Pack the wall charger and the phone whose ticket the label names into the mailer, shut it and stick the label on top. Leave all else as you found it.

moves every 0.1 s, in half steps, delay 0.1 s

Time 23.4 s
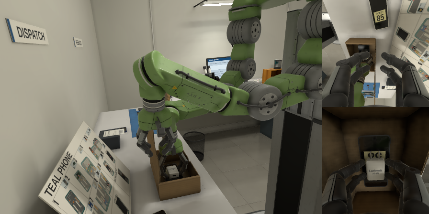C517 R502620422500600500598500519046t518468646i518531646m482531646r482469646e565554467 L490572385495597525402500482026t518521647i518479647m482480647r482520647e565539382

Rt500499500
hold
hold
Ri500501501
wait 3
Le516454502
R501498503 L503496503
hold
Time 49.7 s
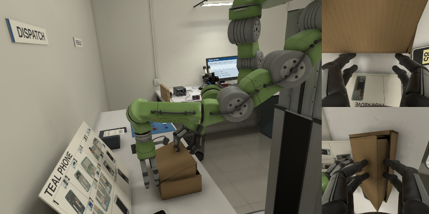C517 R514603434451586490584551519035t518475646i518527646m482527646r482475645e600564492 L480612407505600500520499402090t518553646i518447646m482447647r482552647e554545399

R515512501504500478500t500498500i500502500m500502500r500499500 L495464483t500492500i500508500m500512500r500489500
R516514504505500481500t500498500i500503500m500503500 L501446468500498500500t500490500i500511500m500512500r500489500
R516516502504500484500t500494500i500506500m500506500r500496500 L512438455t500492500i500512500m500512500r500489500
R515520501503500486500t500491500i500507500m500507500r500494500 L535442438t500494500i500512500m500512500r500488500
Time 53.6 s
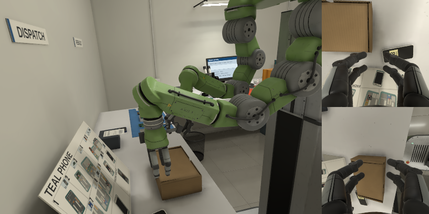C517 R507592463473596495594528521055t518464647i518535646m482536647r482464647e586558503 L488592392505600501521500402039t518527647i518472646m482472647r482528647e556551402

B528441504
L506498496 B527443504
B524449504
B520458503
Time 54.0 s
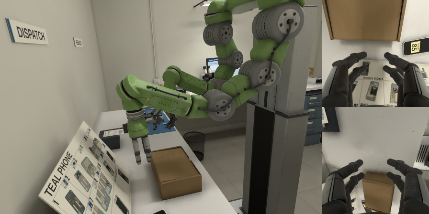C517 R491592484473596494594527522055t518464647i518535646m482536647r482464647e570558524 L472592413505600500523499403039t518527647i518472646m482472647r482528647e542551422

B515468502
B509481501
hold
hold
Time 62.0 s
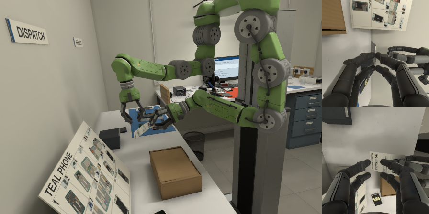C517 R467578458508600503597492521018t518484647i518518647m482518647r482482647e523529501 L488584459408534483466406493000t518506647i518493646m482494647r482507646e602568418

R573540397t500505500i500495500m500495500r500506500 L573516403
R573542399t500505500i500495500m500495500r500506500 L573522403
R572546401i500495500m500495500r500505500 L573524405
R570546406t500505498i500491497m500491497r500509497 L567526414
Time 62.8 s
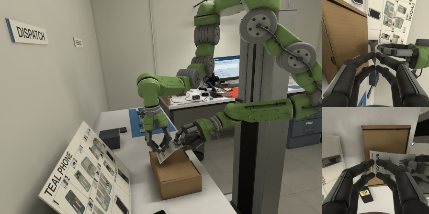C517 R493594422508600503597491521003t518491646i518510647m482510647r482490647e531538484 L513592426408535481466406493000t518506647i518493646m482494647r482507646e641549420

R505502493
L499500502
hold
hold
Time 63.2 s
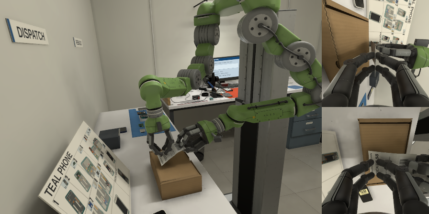C517 R493595421508600502597491521004t518490647i518510647m482510647r482490647e531538483 L513593425408534480467406492000t518506647i518493646m482494647r482507646e642548422

hold
R501498504
R499496508 L502496507
hold
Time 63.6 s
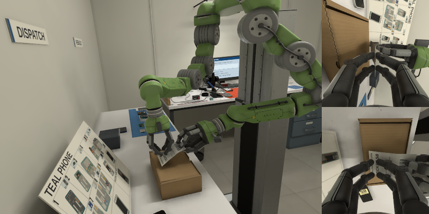C517 R493595421508600502597491521004t518490647i518510647m482510647r482490647e531538483 L513593425408534480467406492000t518506647i518493646m482494647r482507646e642548421

L501498504
hold
hold
R506512502499500497500 L499510502
R508526503500500494500 L497522503501502498500
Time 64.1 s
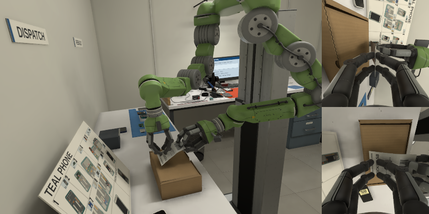C517 R493595421508600502597491521004t518490647i518510647m482510647r482490647e531538484 L513593425408534480467406492000t518506647i518493646m482494647r482507646e642549421

R507534505501500492500 L497528503
R505530504500500494500 L497526503
R504526501501500496500 L499524502498500499500
R506524502 L501522503
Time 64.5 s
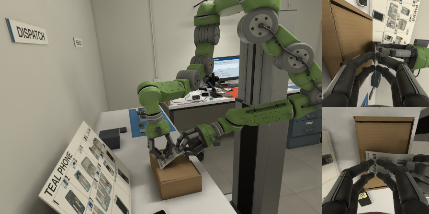C517 R494601421513599503597486521004t518490647i518510647m482510647r482490647e530539483 L512598425408535481466406492000t518506647i518493646m482494647r482507646e640551424

R504520501501500498500
R505522504 L503504503
R503520503 L501500503
R503520503498500499500 Lt500498499i500504498m500504498r500498499
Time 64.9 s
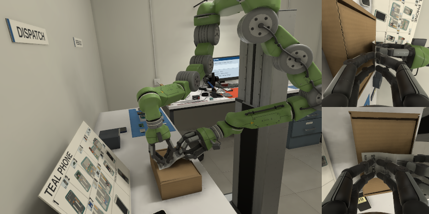C517 R495606422515599504597485521004t518490646i518510647m482510647r482490647e530540483 L512601425408535481466406493000t518506647i518493646m482494647r482507646e640551423

R504512501 Lt500499500i500501500m500501500r500499500
R505510504501500498500 Lt500501500i500499500m500499500r500501500
Rt500497502 Lt500501500i500498500m500499500r500501500
R505510504r500497501 Lt500502500i500498500m500498500r500502500
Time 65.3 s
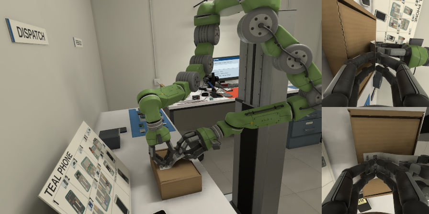C517 R494607421515599503597485521002t518492645i518510647m482510647r482492646e529540482 L512601425408535480466406493000t518507647i518492647m482493647r482508647e640551424

Lt500503500i500497500m500497500r500503500
Rt500496502r500496501 Lt500506500i500494500m500493500r500506500
Rt500495503 Lt500508500i500493500m500490500r500507500
Rr500496502 Li500495500m500490499
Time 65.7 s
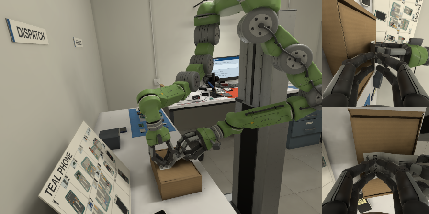C517 R494607421514599503597485521002t519492645i518510647m482510647r482492646e529540482 L512601425408535481466406493008t518512647i518488646m482489647r482512646e640551423

Rr500496502 Lm500492499
Rt499494503r500496502
Lm500497500
Rt499494503 Lm500499501
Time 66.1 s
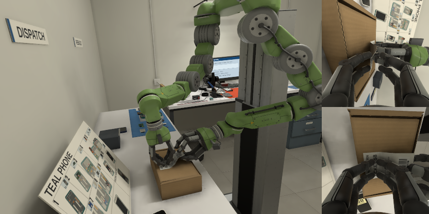C517 R494607421514599503597485521002t519492646i518510647m482510647r482491646e529540482 L512601425408535480466406493017t518516647i518484647m482481646r482516647e640551423

Rt499493503 L502498501m500500501
L504498501m500501501
L506500502m500502500
L506500502m500503500
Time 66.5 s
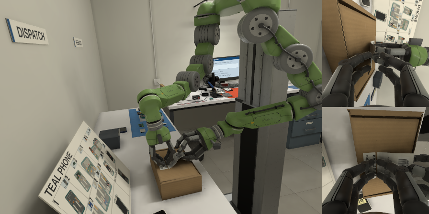C517 R495607421514599503597485521003t519491646i518510647m482510647r482490647e530540482 L513600425408535481466406493017t518516647i518484647m482480647r482516647e640551423

Rt499493503r500496502 L506500502
Rt499492503 L506500502m500504500
L506500502m500504499
L508500503m500505499
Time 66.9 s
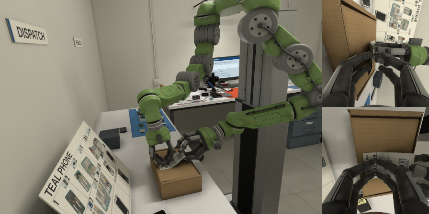C517 R495607421515599503597485521003t519491646i518510647m482510647r482490647e530540482 L513601425408534480466406493017t518516647i518484647m482481648r482516647e640550421

Rt499491503 Lm500505498
L505498504
L505498504m500505498
Rr500495502
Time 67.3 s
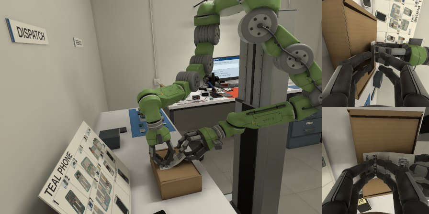C517 R495607421515599503597485521003t518491646i518510647m482510647r482491647e530540482 L514601426408534480466406493017t518516647i518484647m482482648r482516647e640550419

Lm500505497
Rt500491503
Rt500490503 Lm500505497
Lm500500499
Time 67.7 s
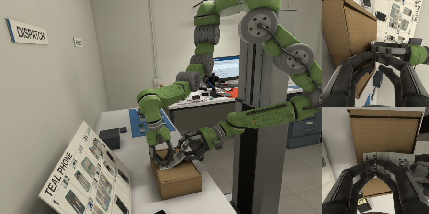C517 R495607421515599503597485521003t518491646i518510647m482510647r482490647e530540482 L514601426408534480466406493017t518516647i518484647m482486645r482516647e640550419

Lm500497501
L508498503t500502500i500498500m500495502r500502500
L521498506
R503508503t500485503i500505500m500506500r500490501 L531496507t500504499i500496500m500494501r500505500
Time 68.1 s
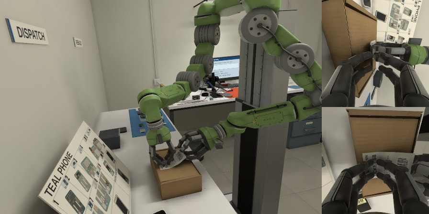C517 R495607421515599503597485521004t518490646i518510647m482510647r482489647e530540482 L516600426408535480466406493018t518517647i518483647m482484646r482517647e640548414

R503500503t500480503i500509500m500509500r500485501 L533494503500496500500t500505499i500494500m500494500r500506500
R503492503499498502500t500479502r500484500 L530494498500494500500i500495500
R501486503t500483502r500488500 L527494495500494500500m500497500
R514484507499500504500t500491500r500500499 L526488480499486502500
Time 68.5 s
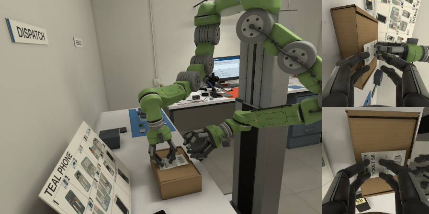C517 R496605421514599503597486521029t518473648i518518647m482518647r482476647e531541483 L523599426409535479466406492029t518522646i518478647m482478646r482522647e623545385

R536480511497500509500t500502500r500506500 L530478458497472501500
R554488515497500514500t500510499 L534474440498460499500
R558494517497500514500t500512499 L536472434498456499500
R547506513498500510500 L532476441499462502500
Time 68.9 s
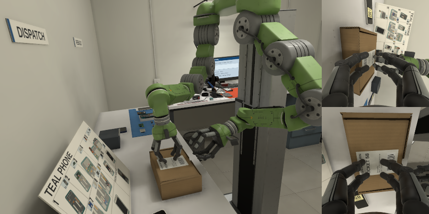C517 R502603423507600501598493521028t518474648i518519647m482519647r482479647e539547490 L528595416414535462468406486030t518523646i518477647m482477647r482523647e603542373

R529518508500500506500t500504499 L525482454499470502500
R514526503499500504500t500502499 L515490471498482499500
R504526501499500502500 L504496489498492499500
R501520503499500502500
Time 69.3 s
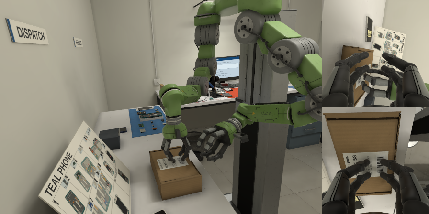C517 R508607424502600500598498521022t518481647i518519647m482519647r482480647e543550492 L533592407422535448471406481030t518523646i518477647m482477647r482523647e613542376

R501512503499500502500
R503512503501500504500
R505512504499500508500t500498501
R507510505498500512500
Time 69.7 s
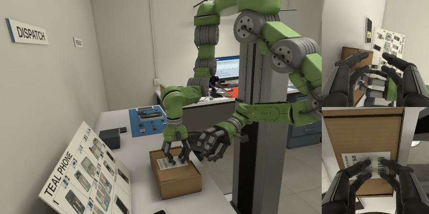C517 R507607424499600499598501521020t518483646i518519647m482519647r482483646e544551493 L533592407422534448471406481030t518523646i518477647m482477647r482523647e613542376

R507510505497500514500t500498501r500498501
R503508503498500510500r500498501
R501508504i500502501m500503501
Ri500503502r500500499
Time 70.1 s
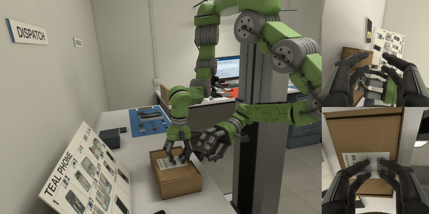C517 R508607424491600498597509521020t518481647i518517645m482517646r482480647e547553495 L533592407422534448472406481030t518523646i518477647m482477647r482523647e613542376

Ri500504502
Rm500504502
Ri500504502
R501504504t500497500i500508502m500508502r500497500
R499490504501500498500t500492500i500515502m500515502r500491501
R497470503501500496500i500517501m500517501
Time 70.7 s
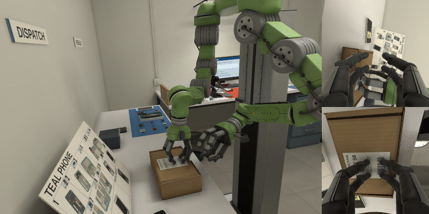C517 R508607424491600498597509521024t518479647i518519646m482519646r482480646e546552495 L533592407422534448471406481030t518523646i518477647m482477647r482523647e613542376

R493448508502500494500i500511500m500511500r500494500
R489438519500498494500i500501499m500501499
R481436540500500494500t500499500i500496500m500496500 L503498503
R475438557502500494500m500496500
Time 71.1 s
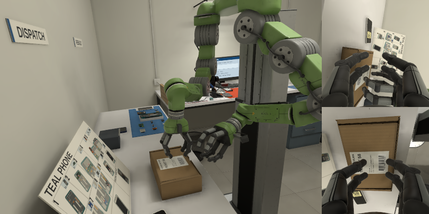C517 R506597427495600498598505521043t518473647i518532647m482532647r482472646e544548496 L533592407422534448471406481030t518523646i518477647m482477647r482523647e613542376

R471442568502500494500i500497500m500497500
R472448566502500494500
R478458556502500494500
R486470540
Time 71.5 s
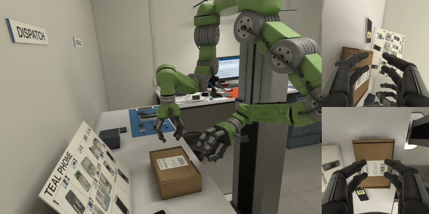C517 R500586439499600499598501521040t518472647i518528647m482529647r482472646e543544502 L533592407422534448471406481030t518523646i518477647m482477647r482523647e612542376

R493486521
hold
R501500503
hold
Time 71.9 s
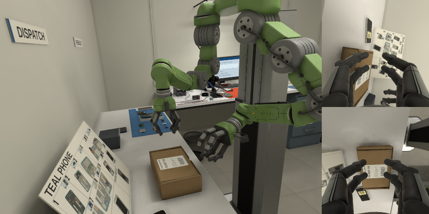C517 R499583443500600499598500521040t518472647i518528647m482528647r482472646e543543503 L533592407422534448471406481030t518523646i518477647m482477647r482523647e612542376

hold
hold
hold
hold
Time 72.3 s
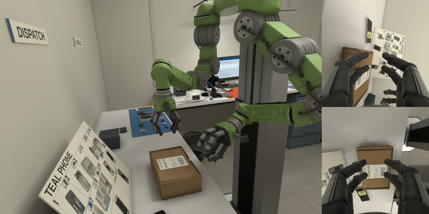C517 R499583443500600500598500521040t518472647i518528647m482528647r482472646e543543503 L533592407422534448471406481030t518523646i518477647m482477647r482523647e612542376

hold
hold
hold
hold
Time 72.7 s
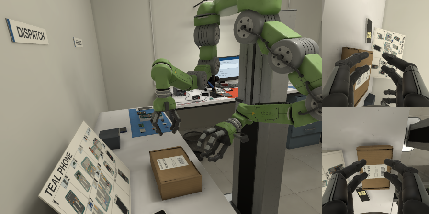C517 R499583443500600500598500521040t518472647i518528647m482528647r482472646e543543503 L533592407422534448471406481030t518523646i518477647m482477647r482523647e612542376

done
